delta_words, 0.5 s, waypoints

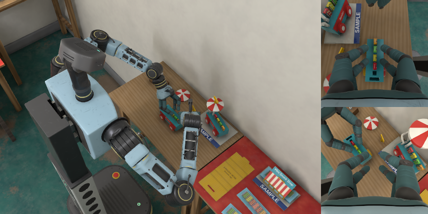R 113 1426 961, 1 77 64, 100 0 -1, 21, tips 19 -18 131, 19 19 131, -19 19 131, -19 -19 130. L 40 1475 1037, 40 77 -50, -78 0 -62, 24, tips 19 21 131, 19 -20 131, -19 -21 131, -19 21 131. Base. Camera 1578, -1 81 58, 100 2 0

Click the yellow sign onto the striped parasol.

R right 11 down 31 away 107 tipnear 12 ccw 14 tipright 2 open 1t500500500i500499500m500500500r500501500 L left 84 up 31 away 110 tipaway 1 ccw 18 tipleft 2 open 2t500500500i500500501m500500500r500501500 B500500500
